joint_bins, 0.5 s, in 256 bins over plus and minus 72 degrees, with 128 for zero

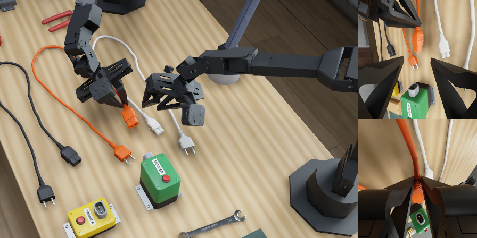R joints 45 35 76 37 69 -39, 342 -25 62, -35 44 -83, -85 22 48, 11. L joints 62 8 105 -17 38 141, 320 66 130, 40 -35 -85, -82 27 -50, 44. Camera 805 623 1039, -44 -43 -79, -77 63 10

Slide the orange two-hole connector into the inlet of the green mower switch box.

120 155 95 160 165 135 22 130 136 127 117 120 148 171
